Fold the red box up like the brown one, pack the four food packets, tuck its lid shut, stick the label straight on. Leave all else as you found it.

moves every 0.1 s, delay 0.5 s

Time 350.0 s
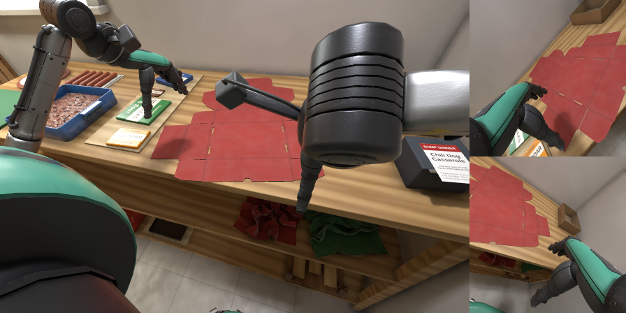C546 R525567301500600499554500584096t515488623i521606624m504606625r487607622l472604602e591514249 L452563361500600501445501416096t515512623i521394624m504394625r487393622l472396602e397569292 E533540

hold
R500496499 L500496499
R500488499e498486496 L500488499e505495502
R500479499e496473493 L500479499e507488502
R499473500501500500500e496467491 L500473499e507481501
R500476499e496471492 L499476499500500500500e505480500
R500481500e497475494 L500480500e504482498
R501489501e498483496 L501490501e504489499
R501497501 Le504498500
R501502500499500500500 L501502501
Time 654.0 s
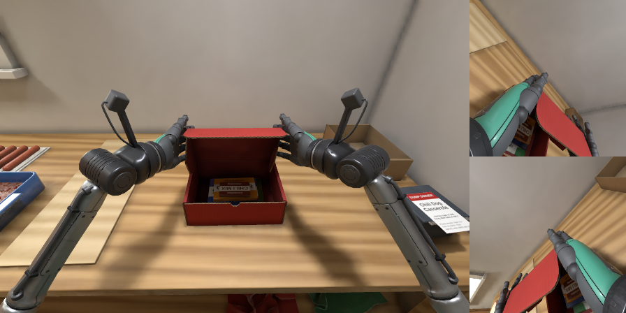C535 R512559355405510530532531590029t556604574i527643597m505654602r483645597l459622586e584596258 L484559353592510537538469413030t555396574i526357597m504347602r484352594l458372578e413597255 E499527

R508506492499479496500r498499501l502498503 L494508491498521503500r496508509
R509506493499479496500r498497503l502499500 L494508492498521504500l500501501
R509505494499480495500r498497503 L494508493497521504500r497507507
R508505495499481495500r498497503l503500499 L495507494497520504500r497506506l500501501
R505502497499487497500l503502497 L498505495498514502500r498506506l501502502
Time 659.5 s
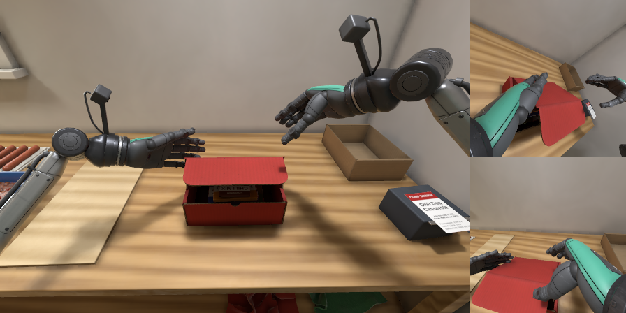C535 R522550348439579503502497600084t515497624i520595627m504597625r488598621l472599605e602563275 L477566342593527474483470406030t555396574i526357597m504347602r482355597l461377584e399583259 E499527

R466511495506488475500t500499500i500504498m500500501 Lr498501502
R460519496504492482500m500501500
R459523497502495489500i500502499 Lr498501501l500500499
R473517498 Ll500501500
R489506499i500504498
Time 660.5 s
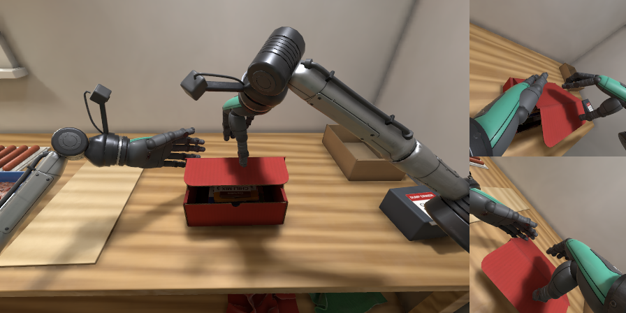C535 R498560345498600506468494594084t515497624i521595627m504597625r488598621l472598606e579552293 L477566342593527475483470406030t555396574i526357597m504347602r482356599l460378585e399583259 E499527

R502510500501499500500i500501499
R501511500 Lr498499497
R501510500 Lr498499497
R501510500 Lr498498495
R501508500e505501498 L496496501r498497494
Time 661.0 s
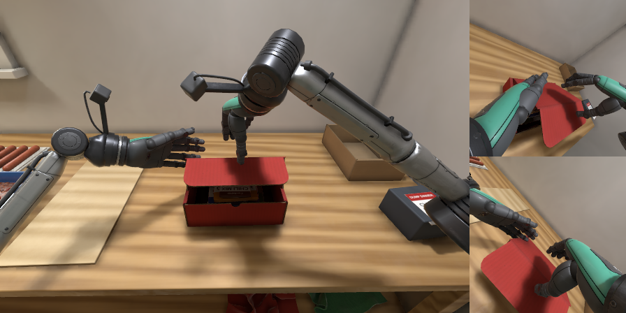C535 R497561345497600506468493595077t515504625i521596626m504595625r488598621l472598606e579553293 L477566342593527475483470406030t555396574i526357597m504347602r483357600l460377585e399583259 E499527

R501505500 L489488505r498497494
L476480510r500498497
R500500500500499500500 L463476511r501501502
R500500500 L462478509500497499500r502501503
Rt500499499 L473483505500491497500r501502504
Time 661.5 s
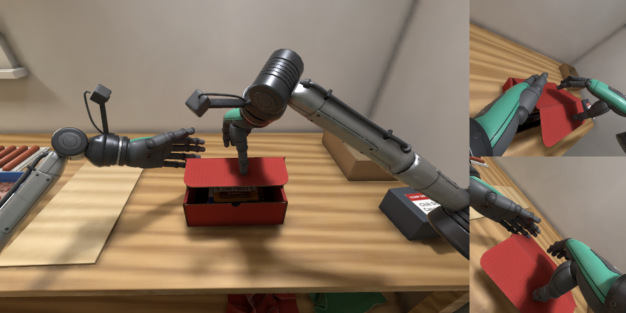C535 R498566346497600507467493594085t515497625i521597626m504597625r488598621l472598606e581555292 L477566342593527474483470406030t555396574i526357597m504347602r481355597l460377585e399583260 E499527

L486488501500485496500r501501502
L494491499500482495500
L496492499499481495500e486500477
L497493499499482494500
Rt500500501 L497492499500482494500
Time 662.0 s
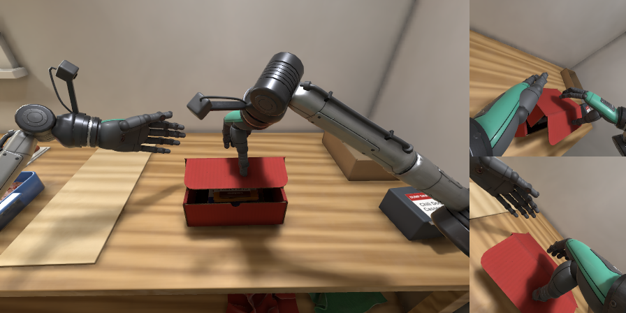C535 R498567346497600507466493594086t515497625i521597626m504597625r488598621l472598606e581555292 L463556346594526477485470406030t555396574i526357597m504347602r482354596l460377585e396578261 E499527

L497492499500481495500
L498492499500481495500
L498492499500481495500
L499493499500486495500
L499496499500492497500
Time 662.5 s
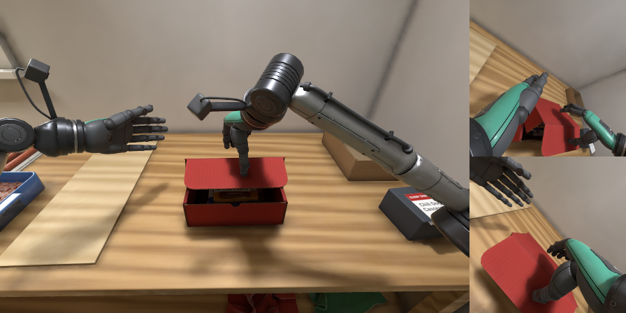C535 R498567346497600507466493594086t515496624i521597626m504597625r488598621l472598606e581555292 L460552347598516510514469406030t555396574i526357597m504347602r483355597l460377585e389579250 E499527

L500499500
Rt499500499
hold
Ll500499498
Lt510507504i499505505m500502502r500501501
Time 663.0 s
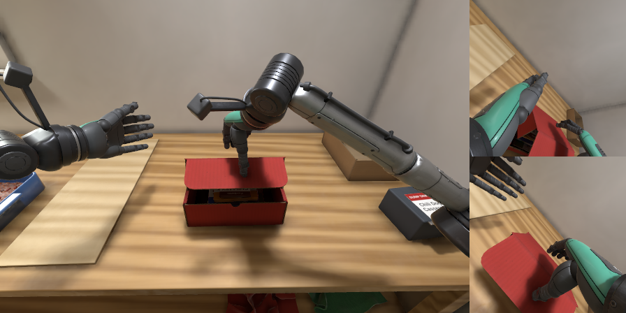C535 R498567346497600507466493594086t515496625i521597626m504597625r488598621l472598606e581555292 L459548348593509536536468413030t555396574i526357597m504347602r483355597l460377585e388580245 E499527

Lt523532521i498515515m500512511r501506506l501500500
Lt515562538i496524520m500529519r502515514l503503504
Lt481586546i496531521m499534519r504527519l507510512
Rt500501501 Lt442588532m499529512r504532518l510517516
Lt445560513i498514507m500518505l508513512
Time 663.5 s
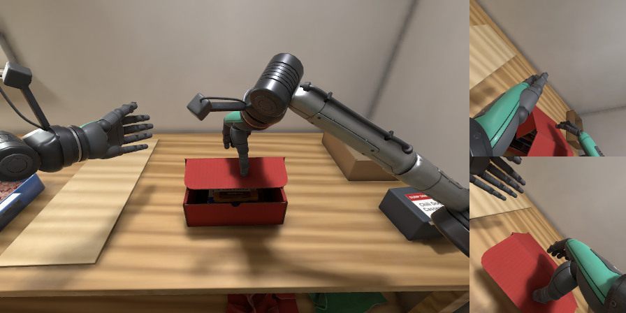C535 R498567346497600507466493594086t515496624i521597626m504597625r488598621l472598606e581555292 L459548348593509536537467413030t557397575i526357598m504347602r483355597l460376584e388581245 E499527

Lt469530500i499506503m500512502
Lt490512497l502504503
Lt494505498
hold
L500501501500502501500t496494501i500502501m500503500r500503500l501502501
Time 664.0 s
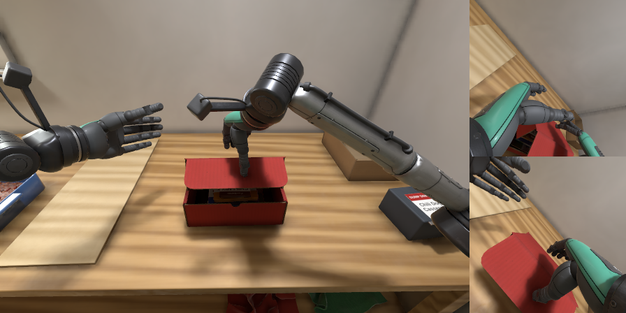C535 R498567346497600507466493594086t515496624i521597626m504597625r488598621l472598606e581555292 L459548348593509536537467413096t529501626i522392623m504387625r487390620l470391599e388581245 E499527

L500506507504508508500t499488501i500508501m500509500r500509500l501506503
L500511514508515516500t499484501i500511501m500512500r500512500l501508504
L500515518511519520500t500493500i500513500m500512500r500512500
L500515519512520521500t500494500i500504500m500505500r500505500l500505502
Rt500500499 L501516518512520521500i500504500m500505500r500505500l500506503
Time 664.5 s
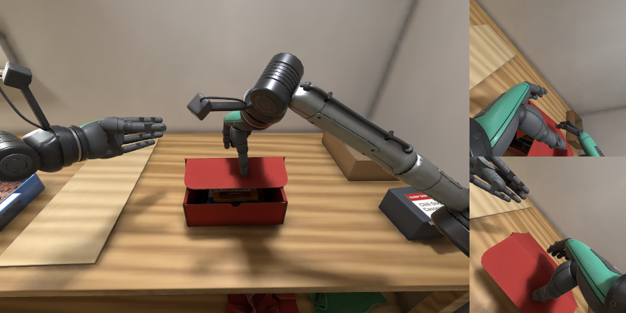C535 R498567346497600507466493594086t515497625i521597626m504597625r488598621l472598606e581555292 L459548348593509536537467413096t516512623i521394624m504394625r487393621l472395602e388581245 E499527

L502515517512520521500t500494500i500501500m500501500r500504500
L503515517511519521500t500490500i500505500m500502500
L503515517512519522500t500499500i500499500
L503516517512519522500t500503500i500501500m500502500
L503516517512520522500
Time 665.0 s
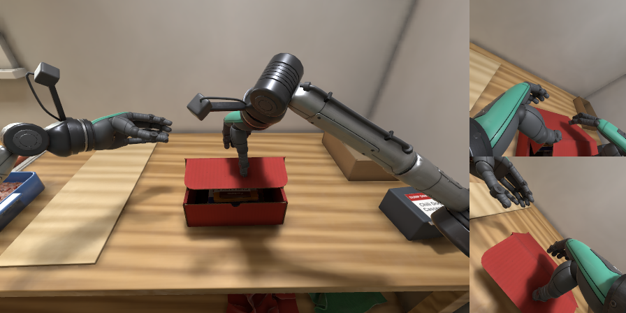C535 R498567346497600507466493594086t515497625i521597626m504597625r488598621l472598606e581555292 L459556355593535510514492401074t515496624i521408626m504407625r487407622l472406607e389576255 E499527

Rt500500501 L503515516512520521500
L503515516512520521500
L503516516512519521500
L504516515512519522500
L504517515512519522500
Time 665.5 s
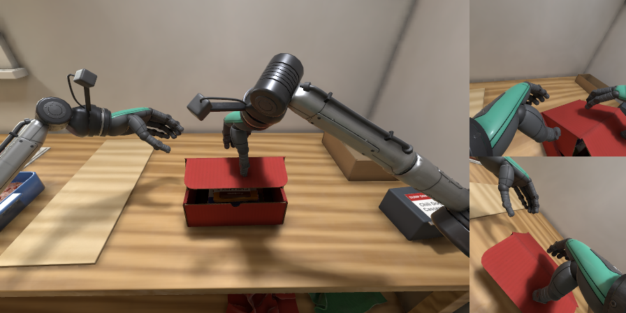C535 R498567346497600507466493594086t515496624i521597626m504597625r488598621l472598606e581555292 L459564362577564493483509402069t515493624i521410625m504410625r487411622l473409609e395572266 E499527

L505517515512520521500
L505520515511520521500
L507523514512519521500
L510530513511518520500
L514538511510516517500
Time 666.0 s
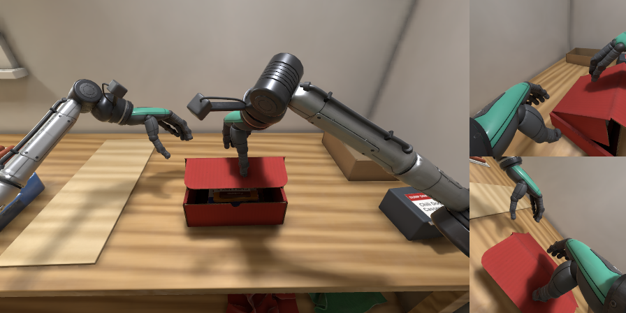C535 R498567346497600507466493594086t515496625i521597626m504597625r488598621l472598606e581555292 L460574371541590487443514419069t515495624i521411625m504411625r487411622l473409609e408563282 E499527

L517546507506510511500
L519547503503505505500
L513531501
Rt499500499 L506512500
L500500500501499500500
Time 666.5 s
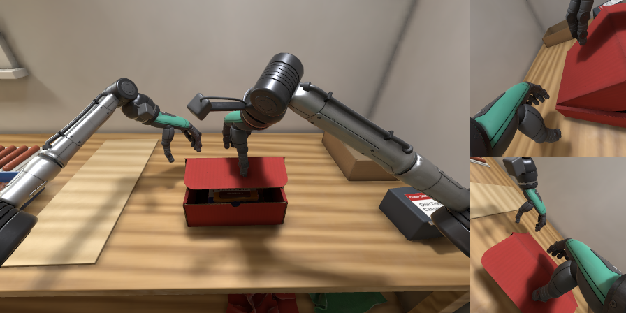C535 R498567346497600507466493594086t515497625i521597626m504597625r488598621l472598606e581555292 L462586378508600495419503441069t515495624i521411625m504411625r487411622l473409609e417558289 E499527

L500499499
hold
hold
L500499494
R500501500t500500501 L500499489
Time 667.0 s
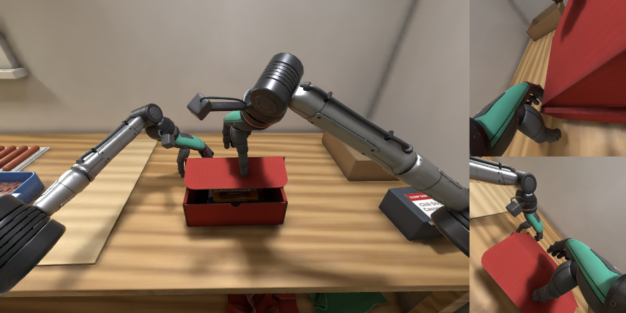C535 R498567346497600507466493594086t515497624i521597626m504597625r488598621l472598606e581555292 L468602379500600499415500447069t515495624i521411625m504411625r487411622l473409609e424562289 E499527

R499505501 L500500490
R499511502500501499500
R499514504
R500514506t501501500
R500513508 Li501501500
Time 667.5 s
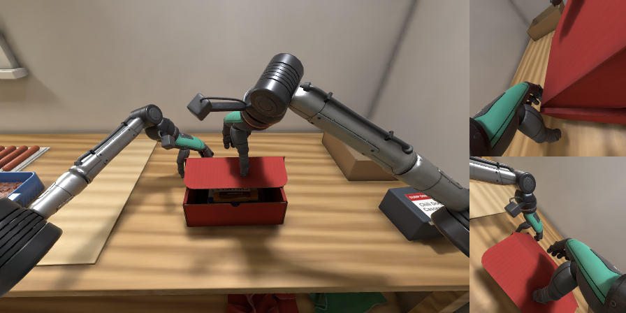C535 R498567346497600507466493594086t515496624i521597626m504597625r488598621l472598606e581555292 L468601378500600500416500446069t515495624i521411625m504411625r487411622l473409609e423563289 E499527

R500512510
R500511512t501504501
R500509512
R500509511501500501500t500507501
R500510510t499509502 Li501501500
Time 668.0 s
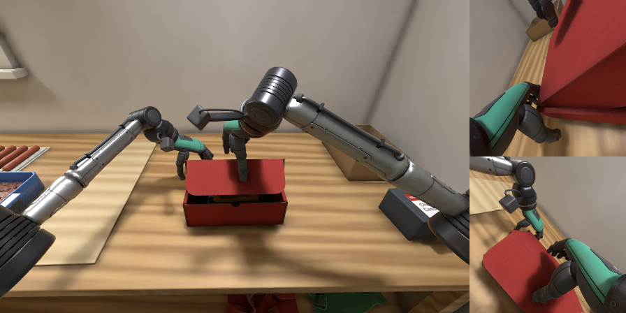C535 R498572348498600506467493594088t515494624i521597626m504597625r488598621l472598606e581557292 L468601376500600500416500446070t515495624i520411625m504411625r487411622l473409609e421564288 E499527

R500513506503500501500t499510502
R500514502t499511502
R500510500t499513502
Rt498513502
Rt498512502
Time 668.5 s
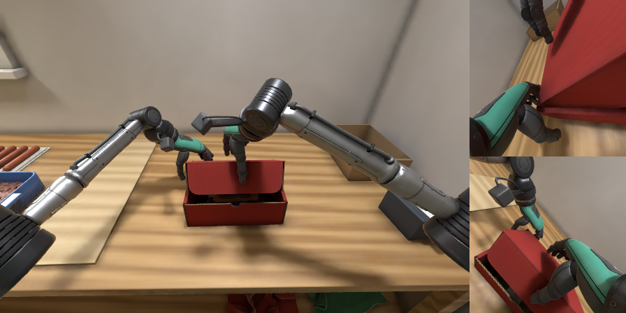C535 R497577353498600506467493594092t516491623i521597626m504597625r488598621l472598606e580559292 L468601377500600500416500446069t515495624i521411625m504411625r487411622l473409609e421564288 E499527

hold
Rt499511501 Li502502501
Rt499510501
hold
hold
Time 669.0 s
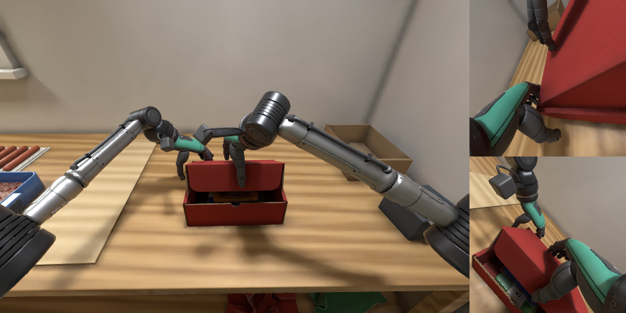C535 R497580353497600508467491594087t515495624i521597626m504597625r488598621l472598606e580561291 L468601377500600500416500446070t515495624i521411625m504411625r487411622l473409609e421564288 E499527

R501502502502500501500 L500500499
R501506500506500502500 Li501502500
R502511497510500503500
R502514495512500504500t500507502
R502514494512499504500
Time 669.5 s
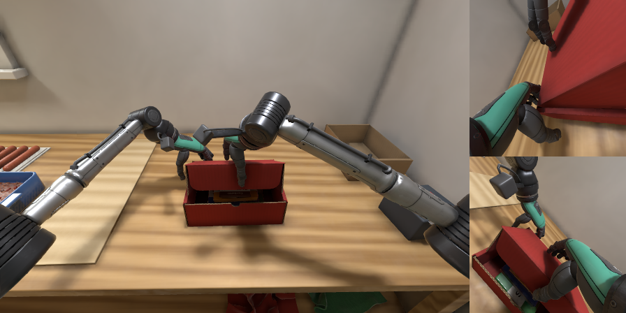C535 R497581353497600509467491594085t515498624i521597626m504597625r488598621l472598606e580561291 L468601377500600499416500446069t515495624i521411626m504411625r487411622l473409609e421564288 E499527

R502511493509499504500
R502509493t500507501 Li501502500
R501505493496500499500
R500502492488500496500t500504500
R499502492484500495500t499500500i500496501m500498500r500495500l500497501
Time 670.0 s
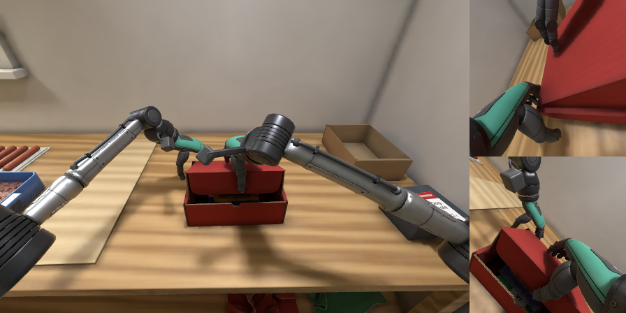C535 R498584351493597523468476591085t515497625i521597626m504597625r488598621l472598606e586566286 L468601377500600499416500446069t515495624i521411625m504411625r487411622l473409609e421564288 E499527

R499507492483500495500t499502501i501492502m500494501r500494500l500496502e488491511
R499511494484499495500t500504501i501492502 Li501501500
R499513497486499495500t500507501i501492502m501492501
R499510498491500496500t500508501i500494501
R500506498495500498500t499508501i500495501m501492501 Li501500500
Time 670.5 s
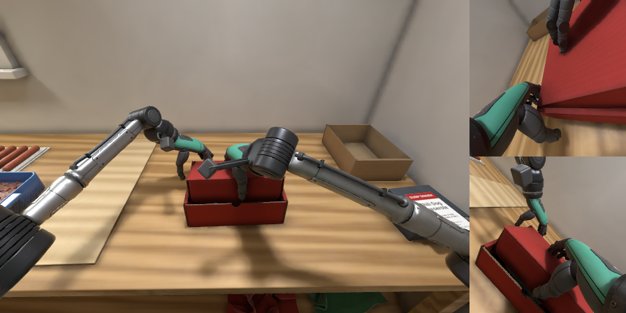C535 R498586348494598518468481593087t515500625i520602625m503601625r488598621l472598606e587567285 L468601376500600499416500446069t515495624i521412625m504411625r487411622l473409609e420564287 E499527

Rt500505500r500505500l500504498
Rt500504500i500497500
Rt500504500i500497500
R500500499t500489498i500505499m501500500 L500500503i500499500
R500496499i500506498 L500500509
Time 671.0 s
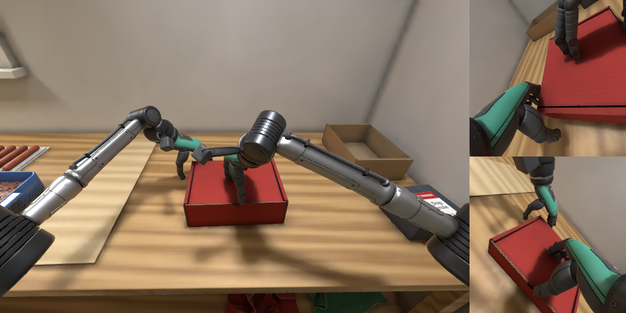C535 R498590345501600498467502594076t515505626i521594627m504598625r488592621l472594608e581564289 L468601376500600500416500446069t515495624i522412625m504411625r487411622l473409609e420564287 E499527

R500491499i500506498 L498494511
R500488500i500502499 L495484509i499500500
R500488500m499500500 L490473506
R500488500t500499500i500499501 L488463502e494481504
R500487500 L486458500e491479503
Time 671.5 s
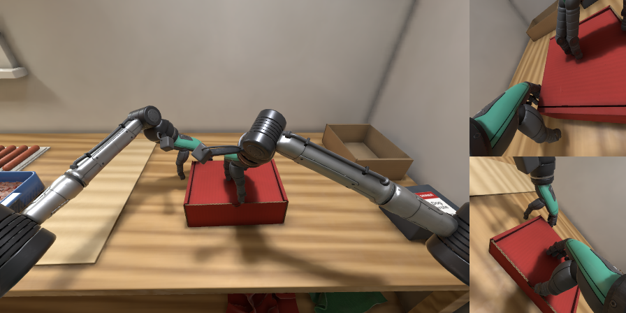C535 R498589345501600497467503594080t515501625i521596626m504597625r488597621l473595607e581564289 L467601378500600499416500446069t515495624i522411625m504411625r487411622l473409609e422563288 E499527

R500488500 L485456499
R500491499 L488466500
L494481500
hold
hold
